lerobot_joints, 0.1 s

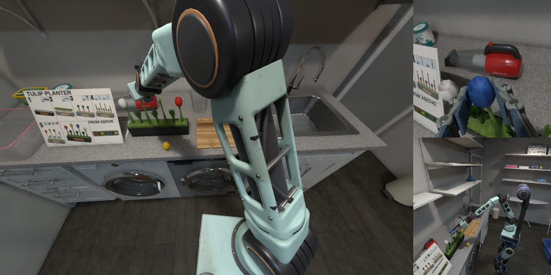R joints -44 27 1 98 27 -1 153, 551 511 273, 59 58 -56, 70 -72 0, 35. Torso joints 430. Base. Camera -3 142 652, 64 6 -77, 9 -100 0
{"j1.pos": -44.1, "j2.pos": 26.5, "j3.pos": 0.5, "j4.pos": 98.3, "j5.pos": 26.7, "j6.pos": -0.7, "j7.pos": 153.4, "grip.pos": 25, "t1.pos": 429.8, "forward.pos": 0.0, "left.pos": 0.0, "turn_left.pos": 0.0}

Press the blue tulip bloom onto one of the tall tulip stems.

{"j1.pos": -43.3, "j2.pos": 26.9, "j3.pos": 1.6, "j4.pos": 98.6, "j5.pos": 26.5, "j6.pos": -1.6, "j7.pos": 153.1, "grip.pos": 19, "t1.pos": 429.8, "forward.pos": 0.1, "left.pos": 0.0, "turn_left.pos": 0.0}
